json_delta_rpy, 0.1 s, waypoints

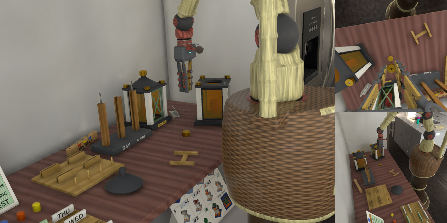R 545 -233 235, 0 1 -100, 6 100 1, 25. Base. Camera -476 1175 697, 60 -74 -31, -79 -61 -7

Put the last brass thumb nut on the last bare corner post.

{"arm": {"position": {"x": -13.5, "y": -29.8, "z": 4.6}, "rotation": {"roll": -0.4, "pitch": 0.2, "yaw": 9.0}, "grip": 0.10}, "base": {"forward": 0.0, "left": -0.2, "turn_left": 0.0}}
